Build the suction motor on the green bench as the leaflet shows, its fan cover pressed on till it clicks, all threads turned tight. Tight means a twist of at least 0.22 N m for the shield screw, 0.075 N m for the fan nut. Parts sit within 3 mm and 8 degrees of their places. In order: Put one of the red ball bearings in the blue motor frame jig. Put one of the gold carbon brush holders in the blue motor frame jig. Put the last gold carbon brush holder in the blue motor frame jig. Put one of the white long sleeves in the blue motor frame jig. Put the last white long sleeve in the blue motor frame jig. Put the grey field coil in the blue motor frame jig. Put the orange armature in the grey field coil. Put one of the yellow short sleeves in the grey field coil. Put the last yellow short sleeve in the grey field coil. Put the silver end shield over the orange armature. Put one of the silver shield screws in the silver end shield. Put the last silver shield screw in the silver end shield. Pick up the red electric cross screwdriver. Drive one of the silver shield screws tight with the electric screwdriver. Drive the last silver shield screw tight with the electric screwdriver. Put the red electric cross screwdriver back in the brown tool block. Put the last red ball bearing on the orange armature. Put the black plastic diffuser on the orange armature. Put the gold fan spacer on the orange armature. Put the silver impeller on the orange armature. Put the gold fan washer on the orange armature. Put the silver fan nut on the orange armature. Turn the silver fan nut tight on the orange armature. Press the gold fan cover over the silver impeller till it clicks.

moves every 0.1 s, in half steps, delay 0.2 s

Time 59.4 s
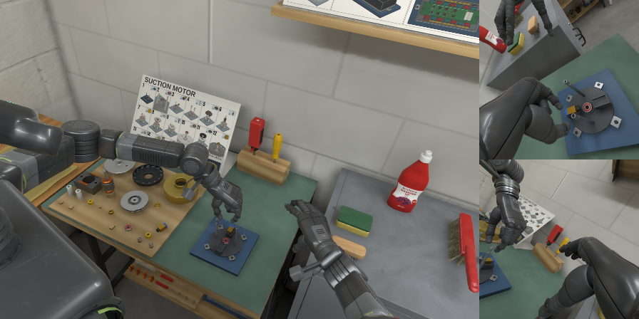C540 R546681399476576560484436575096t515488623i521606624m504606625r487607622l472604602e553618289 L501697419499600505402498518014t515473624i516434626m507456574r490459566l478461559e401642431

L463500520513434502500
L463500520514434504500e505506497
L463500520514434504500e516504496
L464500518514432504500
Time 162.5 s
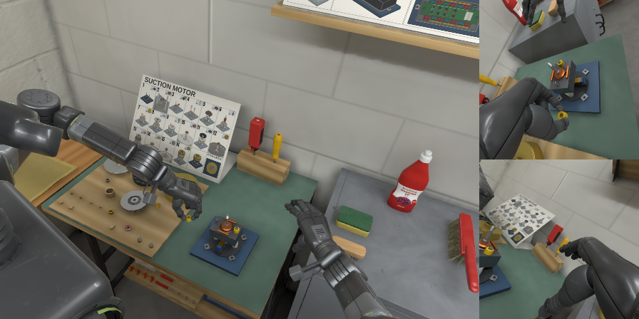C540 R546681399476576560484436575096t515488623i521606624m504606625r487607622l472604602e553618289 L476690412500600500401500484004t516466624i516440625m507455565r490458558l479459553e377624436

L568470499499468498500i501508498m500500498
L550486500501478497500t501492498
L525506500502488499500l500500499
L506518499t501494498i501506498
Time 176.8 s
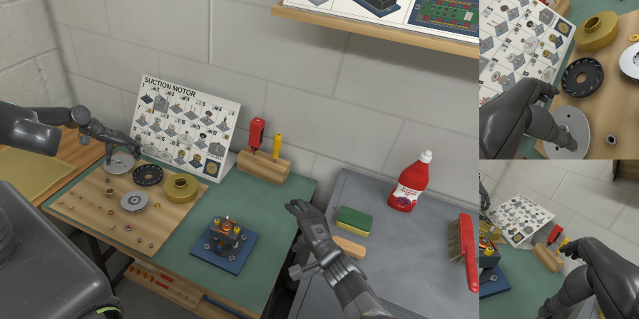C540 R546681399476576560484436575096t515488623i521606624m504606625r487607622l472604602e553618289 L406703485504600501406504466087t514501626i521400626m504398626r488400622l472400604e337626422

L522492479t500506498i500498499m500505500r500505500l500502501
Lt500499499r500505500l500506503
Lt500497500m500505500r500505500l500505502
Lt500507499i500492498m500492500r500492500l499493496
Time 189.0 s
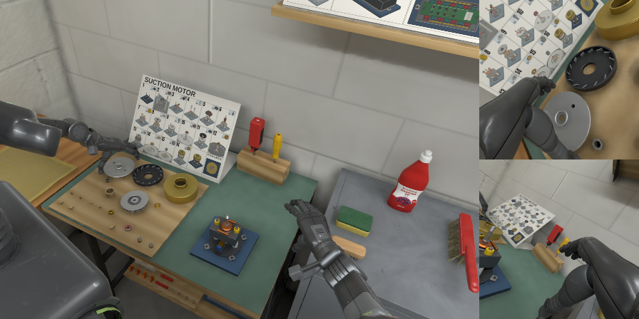C540 R546681399476576560484436575096t515488623i521606624m504606625r487607622l472604602e553618289 L401711486503600502421504439096t515523617i521384618m504383619r488383615l472386595e335625420

hold
hold
L499500498
hold
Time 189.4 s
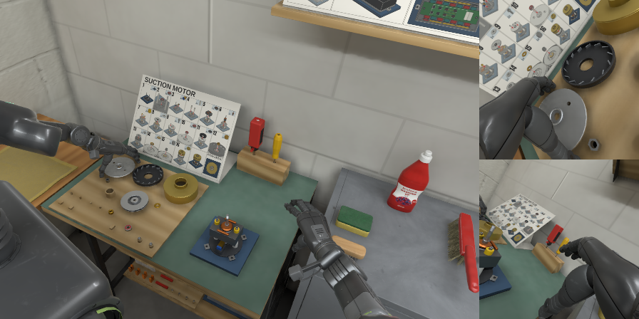C540 R546681399476576560484436575096t515488623i521606624m504606625r487607622l472604602e553618289 L401715486503600502421504438096t515523617i521384618m504383619r488383615l472386595e336626421

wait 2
Lt500495503i500504503m500505503r500504503l500505504
hold
Li500505503m500505503r500505503l500505504
Li500506504m500505503r500505503l500506504
Li500506503m500505503r500505503l500508505
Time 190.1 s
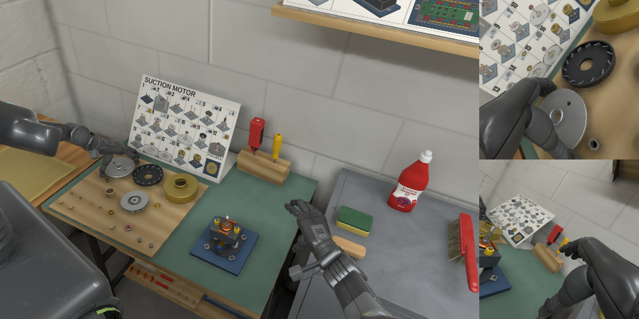C540 R546681399476576560484436575096t515488623i521606624m504606625r487607622l472604602e553618289 L401715486503600502421504438096t515522618i521387620m504387622r488386618l472390599e337626421

Lt500492504i500506503m500506503r500505503l500506504
Lt500492504i500506502m500507502r500505502
Lt500491504i501500500m500508502r500506501
Li500499499r500505500l500503501
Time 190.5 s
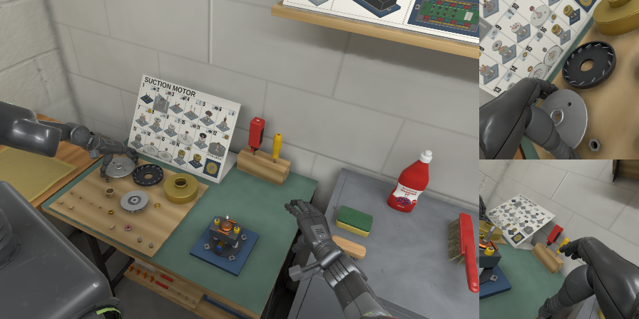C540 R546681399476576560484436575096t515488623i521606624m504606625r487607622l472604602e553618289 L401714486503600503421504438096t515521619i521393624m504389624r488392621l472398603e336626421

Lt500493503r500505500l501504502
Lm500506501r500505500l500502501
Li500499500r499500500l500497499
Li500498500r500499500l500499500
Ll500502501
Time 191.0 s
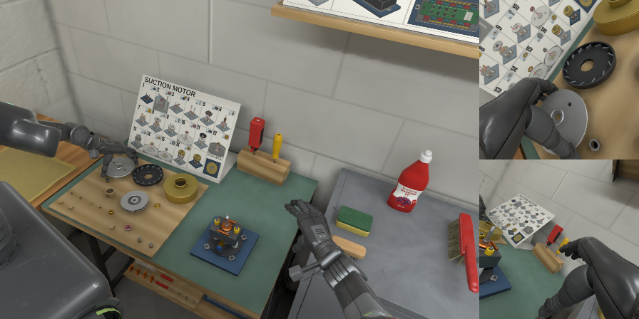C540 R546681399476576560484436575096t515488623i521606624m504606625r487607622l472604602e553618289 L401714486503600503421504438096t515519620i521393623m504392624r487398621l472401605e336626421

Lt500490503i500502500m500501500l500499499
Lt500486505i500505502m500502501r500501500
Lt500481506i500507502m500503501
Lt500481506m500505501
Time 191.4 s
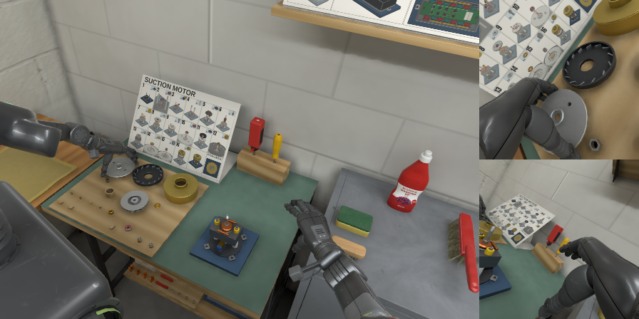C540 R546681399476576560484436575096t515488623i521606624m504606625r487607622l472604602e553618289 L401714486503600503421504438096t515518621i521392623m504392624r487397621l472400605e336626421

Lr500503501
Li499506502
Li499507502r501504501
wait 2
L499502498
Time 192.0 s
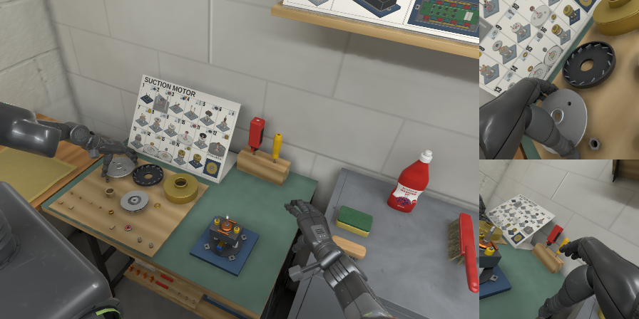C540 R546681399476576560484436575096t515488623i521606624m504606625r487607622l472604602e553618289 L401714486503600502421504438096t515516622i521393623m504393625r487397621l472398603e336626421

L499496498
L502492499
L502488499
L502484499
L501484497
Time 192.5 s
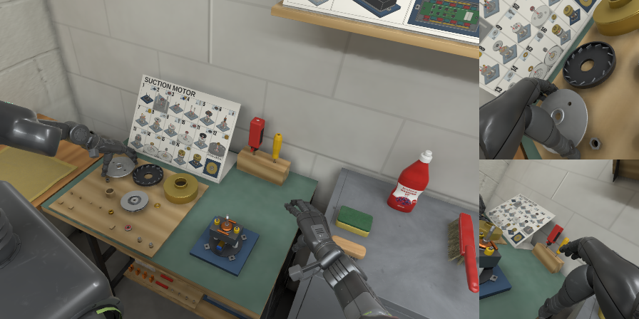C540 R546681399476576560484436575096t515488623i521606624m504606625r487607622l472604602e553618289 L401713486503600502421504438096t515515622i521393623m504393625r487397621l472398603e336626421

L501488497t499487503m500504501r501504501
Lt500486503i500508503m500506501r500501500l500503502
Lt500489501l500504503
Li500507502
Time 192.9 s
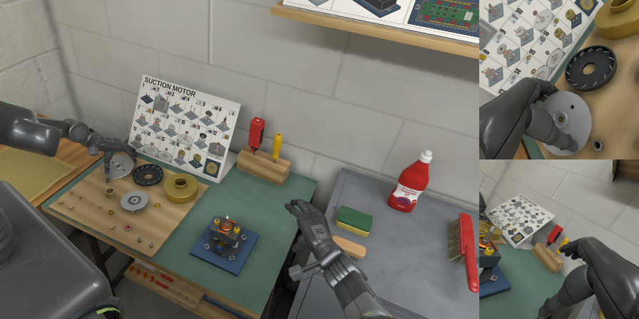C540 R546681399476576560484436575096t515488623i521606624m504606625r487607622l472604602e553618289 L401711486503600502421504439090t515502626i521397625m504397625r488400622l472398603e335625420

Lr500501500
hold
Lt501494500i500505501m500503499
Ll500499500
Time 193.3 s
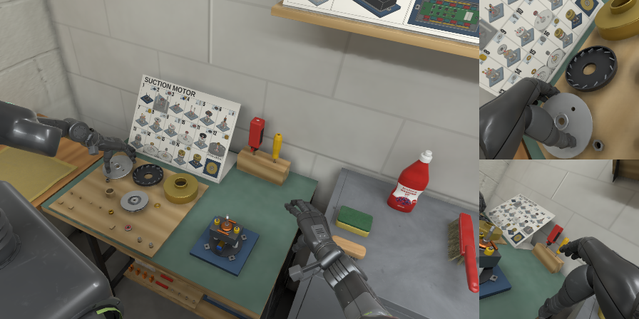C540 R546681399476576560484436575096t515488623i521606624m504606625r487607622l472604602e553618289 L401711486503600502421504438082t515497626i521401626m504400626r488400622l472404607e335625420

Lt500493500m500503500
Lt500497500i500502500m500500499r500499499l500498499
Lt498509498i500493497m500491497r500491497l500491495
Lt500523493i500487494m500488496r500483493l500485490
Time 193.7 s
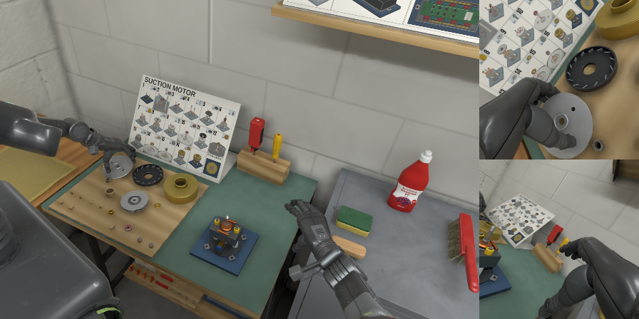C540 R546681399476576560484436575096t515488623i521606624m504606625r487607622l472604602e553618289 L401711486503600502421504438081t515497626i521401626m504401625r488401622l472403606e335625420

Lt502526492i500482492m500483494r500482493l500483488
Lt499522490i500486492m500486494
Lt498513493i500492495m500491496
Lt497504497r500498499
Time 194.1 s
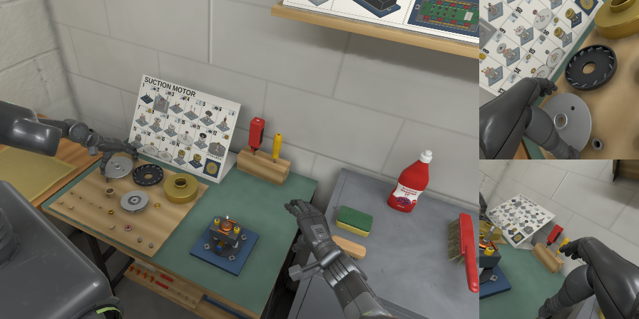C540 R546681399476576560484436575096t515488623i521606624m504606625r487607622l472604602e553618289 L401711486503600502421504438096t515519619i521386620m504386620r488383615l472387595e335625420

Lt501500500
Lt502498501
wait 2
L495498496496500500500
L491498496489500501500
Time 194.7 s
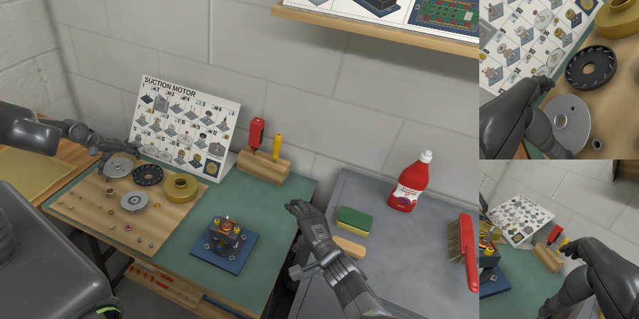C540 R546681399476576560484436575096t515488623i521606624m504606625r487607622l472604602e553618289 L401711486503600502421504438096t515525616i521382616m504381617r488380614l472384593e335625420

L488502495489500501500
L493506495492500502500
L495508496494500501500
L501508497
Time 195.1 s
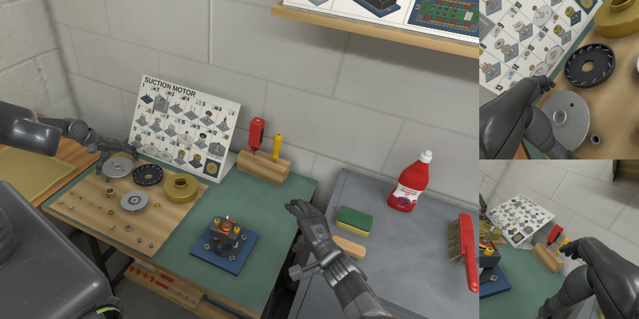C540 R546681399476576560484436575096t515488623i521606624m504606625r487607622l472604602e553618289 L399712485503600497421500438096t515525616i521381616m504380617r488380614l472384593e335626420

hold
hold
hold
L499498498
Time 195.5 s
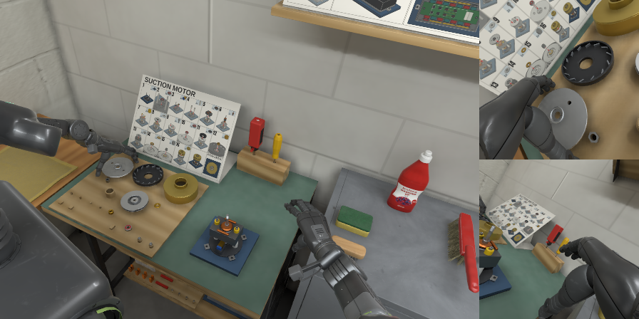C540 R546681399476576560484436575096t515488623i521606624m504606625r487607622l472604602e553618289 L399714485502600494421498438096t515525616i521381616m504380617r488380614l472384593e336627421

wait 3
Lt502498502i501502502m500502502r499504502l497502502
Lt503492505i501505503m500506502r498506503
Lt503490506i501506503l498502502
Lt503490505i500506503m500506502r500506502l500502501
Lt503492503i500506502m500505501r501506502l501502501
Lt501495502i499506502m500505501r501506502l501502501
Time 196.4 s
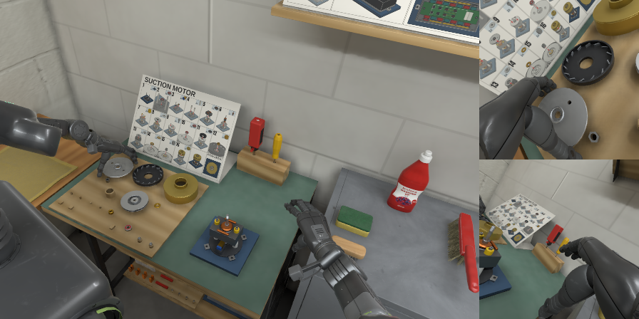C540 R546681399476576560484436575096t515488623i521606624m504606625r487607622l472604602e553618289 L399714485502600494421498438096t518519620i522386619m504385619r486385616l469386595e336627421

Lt499496502i499506502m500504502r500506502l500502501
Li499505502m500503502r500506502
Lt497496501i500505502m499503502r500506501l500502501
Lt496497500i500505501m499505501r500506501l501502501
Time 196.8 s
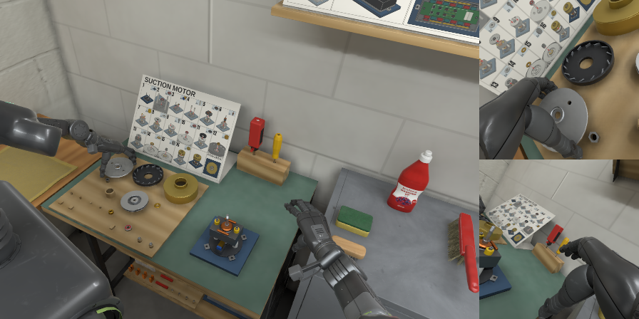C540 R546681399476576560484436575096t515488623i521606624m504606625r487607622l472604602e553618289 L399714485502600494421498438096t520513623i522391621m504390621r487392619l470388596e336627421

Lt496496501r501506501
Lt498490503r501506501l501502501
Lt501489503m500504501r501506501l500502501
L498496496
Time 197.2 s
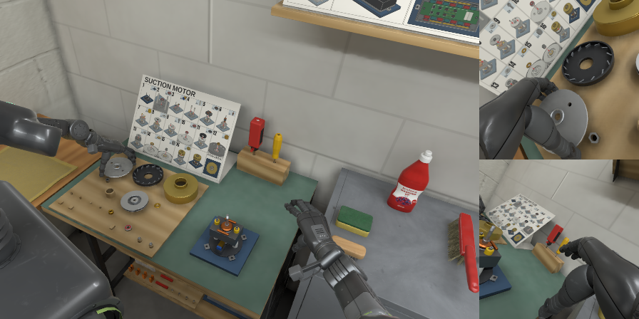C540 R546681399476576560484436575096t515488623i521606624m504606625r487607622l472604602e553618289 L399714485503600495421499438096t516515622i522394622m503391622r486397620l471391598e336627421

L499492498
L499486498t501495502l501502501
L499484498t500498501
L501484497t500498501
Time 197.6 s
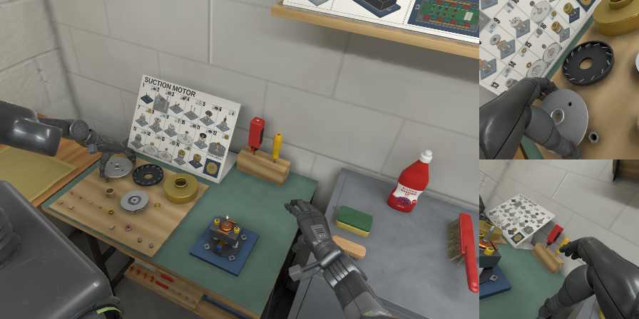C540 R546681399476576560484436575096t515488623i521606624m504606625r487607622l472604602e553618289 L399713485502600494421498438096t518514622i522394621m503391622r487397620l471393599e336626421

L501490497t499497501l500502501
Lm500501500l500502501
Ll500502501
Ll501502501
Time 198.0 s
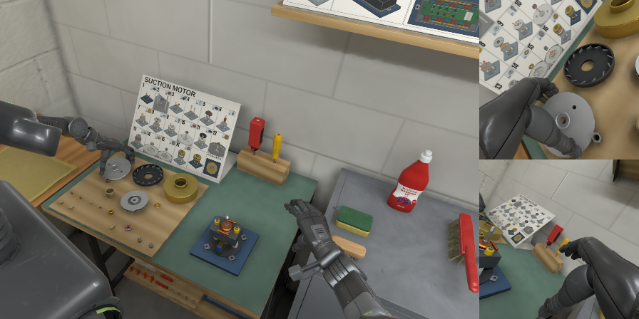C540 R546681399476576560484436575096t515488623i521606624m504606625r487607622l472604602e553618289 L399711485502600494421498438096t518512623i522397622m503395623r487403621l472395600e335626420

Ll501502501
Ll501502501
Ll500502501
Ll500502501
Lt500498501i500502501m501499501r500499501l500502501
Li501494498m501494499r500494499l498497499
Li501494498m501494499l498497499
Lm500494499r499494499l498497499
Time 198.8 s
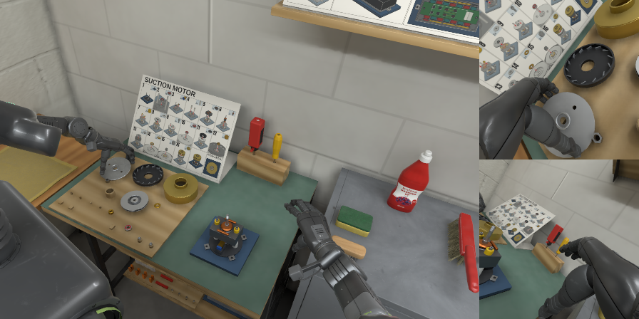C540 R546681399476576560484436575096t515488623i521606624m504606625r487607622l472604602e553618289 L399711485502600494421498438096t518511624i522397622m503395623r487403621l472400602e336626420

Li500496499m500495499r499494499l499498499
Lm500496499r499494498l499498499
Lm500496500r500494498l500498499
Li500498499r500494498
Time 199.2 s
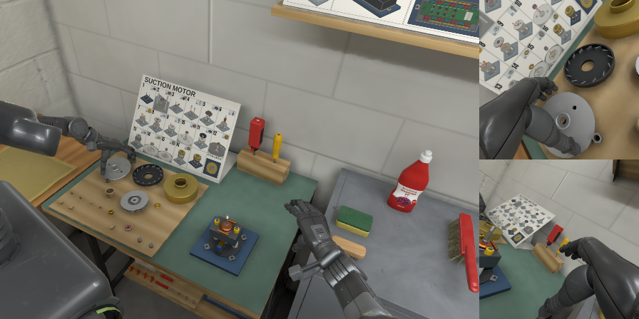C540 R546681399476576560484436575096t515488623i521606624m504606625r487607622l472604602e553618289 L399711485502600494421498438096t518509624i523391620m504388622r487395620l470396601e336626420

Li500498499m500498500
Lm500497500r500496499l500499500
Li500499500r500497499
Lr500497499l499499499
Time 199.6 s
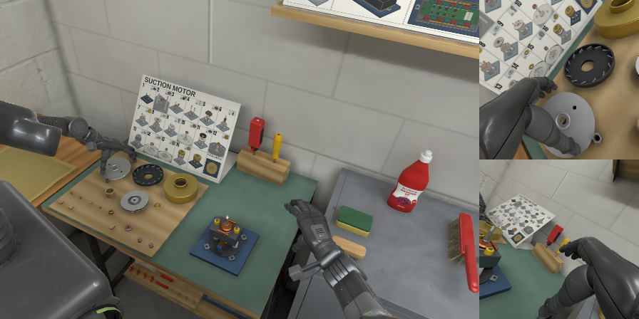C540 R546681399476576560484436575096t515488623i521606624m504606625r487607622l472604602e553618289 L399711485502600494421498438096t518509624i522387619m504383621r486387617l470394600e336626420

Lm500498500l499498499
Li500499500m500498500r500498500
Li501496498m500496499r499497499l500499500
Li501495498m500496499r499497499l499497498
Lm500496499r499496499l499496498
Lm500497499
Li500498499m500497499r500498499l499497498
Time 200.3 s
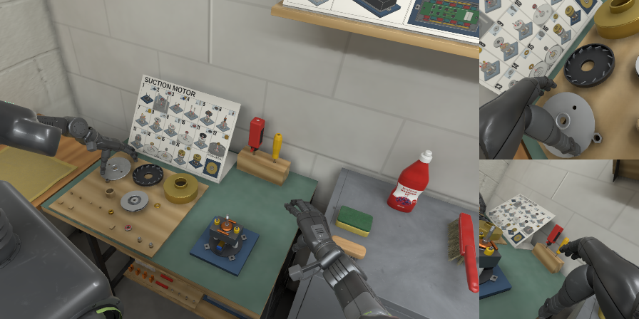C540 R546681399476576560484436575096t515488623i521606624m504606625r487607622l472604602e553618289 L399711485502600494421498438096t518509624i523383618m504377621r486382616l469391599e336626420

Li500498499m500497499r500497499
Li500498499
Lm500498499l500498499
Li500499500r500498499
Lm500498500r500497499
Li500498499m500499500
Li500497498m500499500r500498499
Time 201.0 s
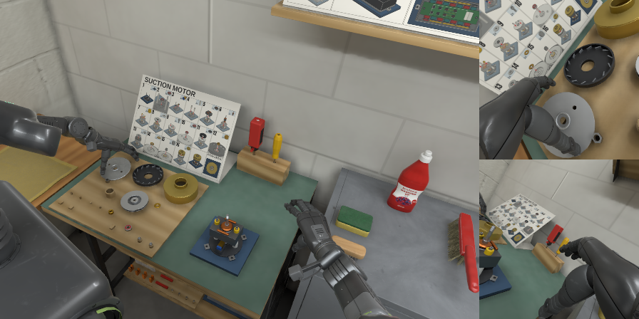C540 R546681399476576560484436575096t515488623i521606624m504606625r487607622l472604602e553618289 L399711485502600494421498438096t518509624i524379616m504371619r485375614l468386596e336626420

Lm500498499
Li500495497m500497498r499495497l499498499
Li501495496r499495496
Li501495496m500498499
Li501496497l499498499
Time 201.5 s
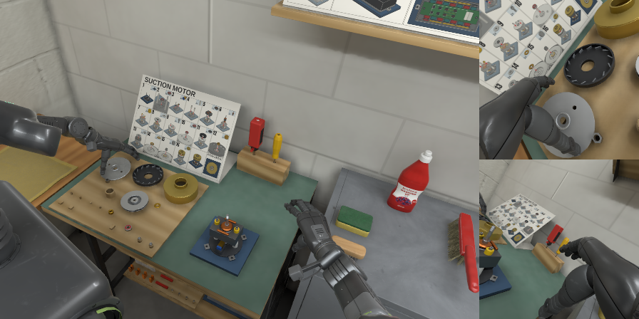C540 R546681399476576560484436575096t515488623i521606624m504606625r487607622l472604602e553618289 L399711485502600494421498438096t518509624i524375614m504369618r485371612l467386595e336626420

Li500499499
Lm500499500
Li500499500l500498499
Li500500501m500499500l500498499
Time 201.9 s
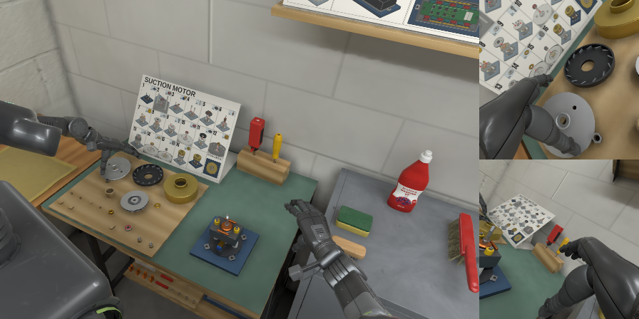C540 R546681399476576560484436575096t515488623i521606624m504606625r487607622l472604602e553618289 L399711485502600494421498438096t518509624i525369610m504367617r484368609l466384594e336626420

Li500500501
Li500500499
Li500498498l499499499
Li500498498
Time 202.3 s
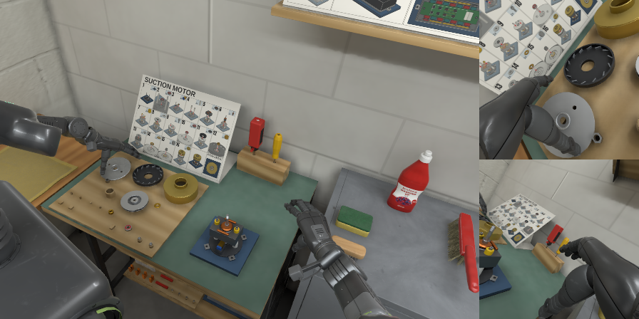C540 R546681399476576560484436575096t515488623i521606624m504606625r487607622l472604602e553618289 L399711485502600494421498438096t518509624i524370610m504365617r484368609l466384593e336626420

Li500498498
hold
L497498495501500502500i500498498
L491498489i500498498
L487500484499498503500
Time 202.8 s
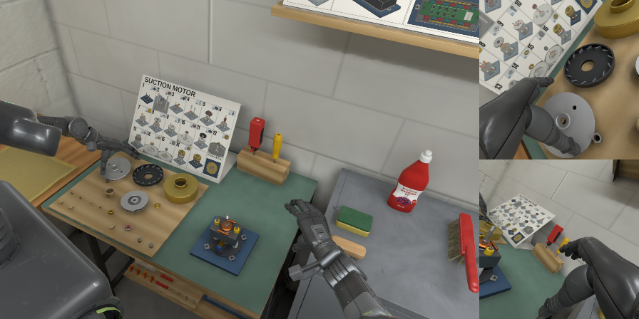C540 R546681399476576560484436575096t515488623i521606624m504606625r487607622l472604602e553618289 L399711485502600494421498438096t518509624i524372613m504365617r484368609l466384593e336626420

L484504484i500498498
L489510488i500498498
L496512493
L503510501i500498498
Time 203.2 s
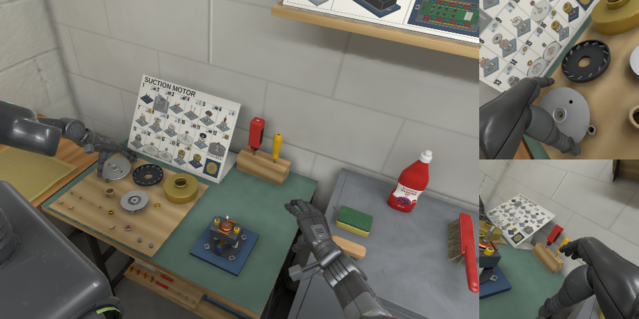C540 R546681399476576560484436575096t515488623i521606624m504606625r487607622l472604602e553618289 L396712482501600494422497438096t518509624i524374614m504365617r484368609l466384593e334625419

L507504505
L509500509t500501500i500498499
L510498510t501503499
L510498510500500500500t501504499
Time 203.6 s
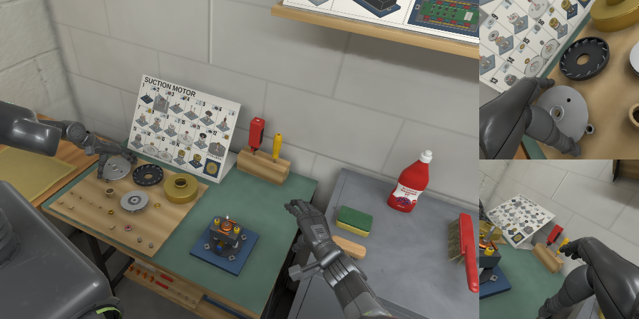C540 R546681399476576560484436575096t515488623i521606624m504606625r487607622l472604602e553618289 L397714483501600494422497438096t518510624i523376615m504365617r484368609l466384593e334626420

L512498509t501504499i501498499
Lt501503499i501498498
L503496501t500498501
Lt498490503
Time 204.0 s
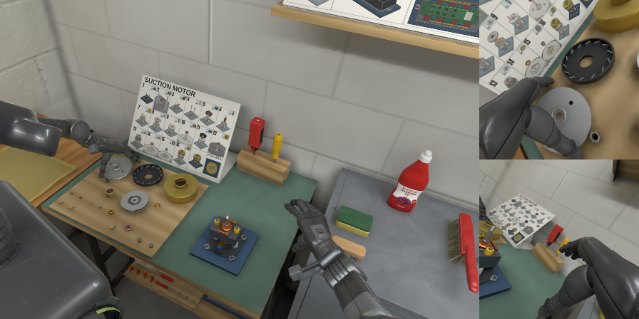C540 R546681399476576560484436575096t515488623i521606624m504606625r487607622l472604602e553618289 L399714485501600494422497438096t519516622i524373613m504365617r484368609l466384593e337627421

Lt497488504i500498499
Lt497488503
L499498498t501491503
Lt502498501i500498499
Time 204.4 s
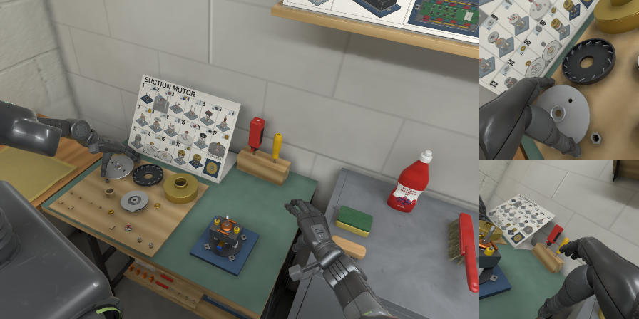C540 R546681399476576560484436575096t515488623i521606624m504606625r487607622l472604602e553618289 L399714485501600494422497438096t518509624i524374614m504365617r484368609l466384593e337627421

Lt501505499i500498499
Lt501505499i500498499
Li500498498
Lt500503499i500498498
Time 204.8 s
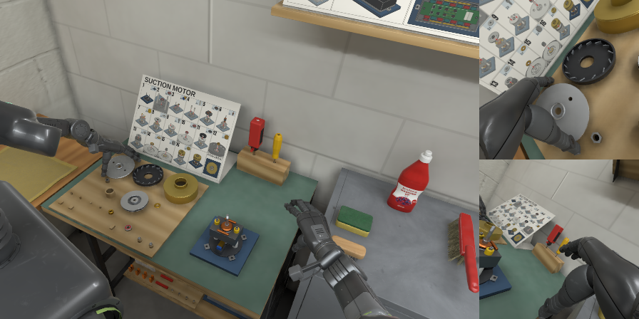C540 R546681399476576560484436575096t515488623i521606624m504606625r487607622l472604602e553618289 L399714485501600494422496438096t518509624i524372612m504365617r484368609l466384593e337627421

Li500497498l500498498
L502498495t499504499i500497498
L504498491t500503499
Li500497498
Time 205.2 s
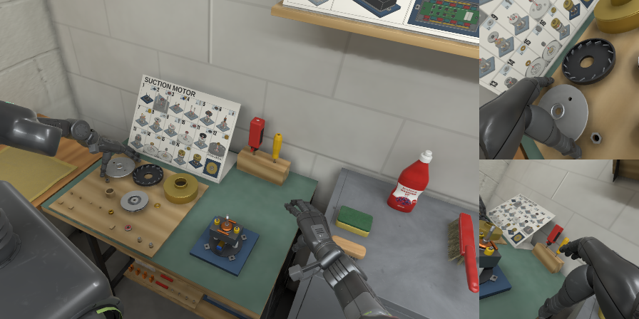C540 R546681399476576560484436575096t515488623i521606624m504606625r487607622l472604602e553618289 L399714485501600494422497438096t518513623i524372612m504365617r484368609l466383593e337627421

L503496496t501497501i500497498
Lt500495502
Lt500495502i500497498
Lt499496501i501500500
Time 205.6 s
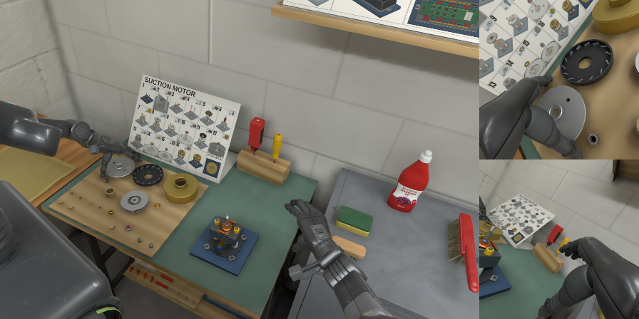C540 R546681399476576560484436575096t515488623i521606624m504606625r487607622l472604602e553618289 L399714484501600494422497438096t519514623i524368609m504365617r484368609l466383592e337627421

Lt496502499i499505504m500507504r502507505l503505504
Lt495503499i498506505
Li499506505m499508504r500507504l503505504
Lt499498500i500507504m500499499r499507504l501503502
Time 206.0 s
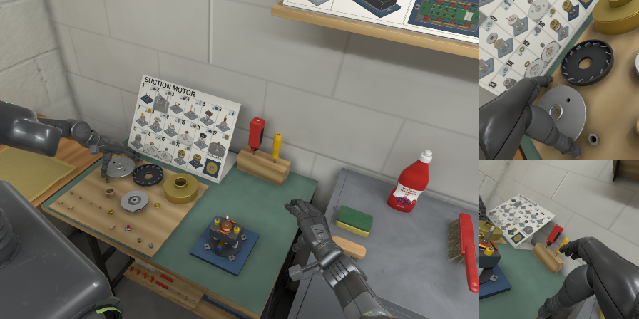C540 R546681399476576560484436575096t515488623i521606624m504606625r487607622l472604602e553618289 L399714484501600494422497438096t516511623i524371611m504369619r485371611l468386596e337627421

Lt500496501i500507504m500508503r499507504
Li500507504r500507504
Lt500499500i499507504r501507503
L498500496t499502499i499507503r501507503
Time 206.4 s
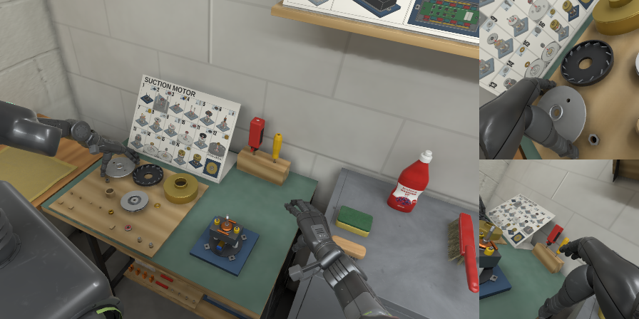C540 R546681399476576560484436575096t515488623i521606624m504606625r487607622l472604602e553618289 L400714484501600494422497438096t514511623i523382619m504372620r485380617l471394601e337627421

Lt497504498i499507503r501508503
Lt495505498i499507503r500508503
Lt495504498i500508503r500508502
Lt496502499i500508503r500508502
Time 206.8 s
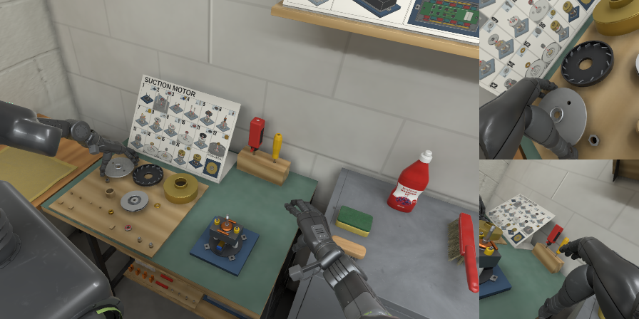C540 R546681399476576560484436575096t515488623i521606624m504606625r487607622l472604602e553618289 L400714484501600494422498438096t512513622i522389622m504375621r486389620l471394601e337627421

Lt500501500i500505502m500502502r501508502
Lm500501501r501508502
Lt503497502r501508502
Lt504493502r501508502
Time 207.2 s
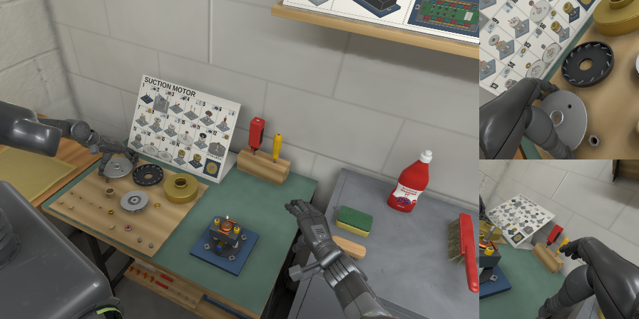C540 R546681399476576560484436575096t515488623i521606624m504606625r487607622l472604602e553618289 L400714484502600495422498438096t508518620i522394624m504377623r486395622l471394601e337627421

Lm500503501
Lt502494502i499503501r500507501
Lt499496501m500503501
hold
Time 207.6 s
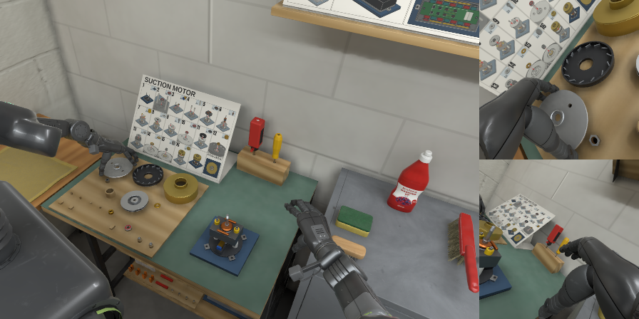C540 R546681399476576560484436575096t515488623i521606624m504606625r487607622l472604602e553618289 L400713485502600495422498438096t512515621i522393624m504378623r487397622l471394601e336627421

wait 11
Lt499501500i501496498m500504501r500495499
Lt499498501i501497499m501505502r499493498
Li501496498r499492498
Lt498497501i500495498r499494498
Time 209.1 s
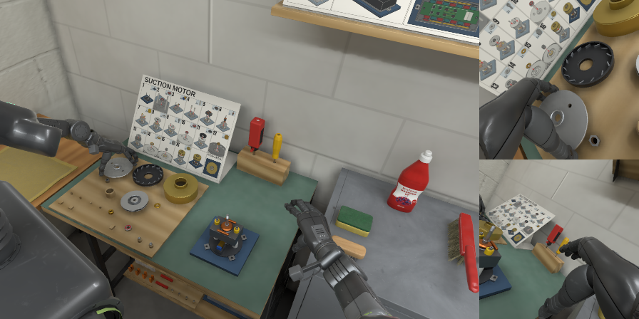C540 R546681399476576560484436575096t515488623i521606624m504606625r487607622l472604602e553618289 L400713484502600495422498438096t511516621i522393624m504379623r486398622l471393601e336627421

Lt498497501i500497499r500498500
Lt497497500
Lt497499500m500505502
Lt497499499
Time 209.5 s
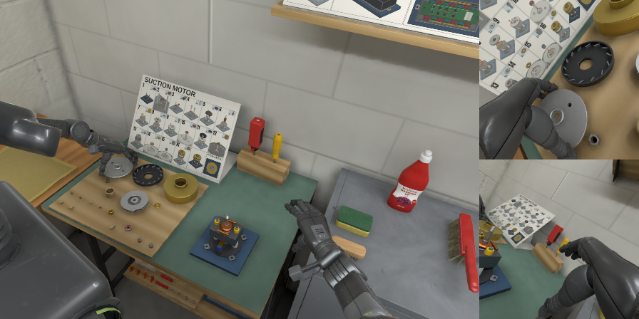C540 R546681399476576560484436575096t515488623i521606624m504606625r487607622l472604602e553618289 L400713484502600495422498437096t509515621i523388622m504378623r485389620l470393601e336627421

Lt498497500i500501500
Lt502504499
Lt504502501l500499499
Lt504502500i500503502
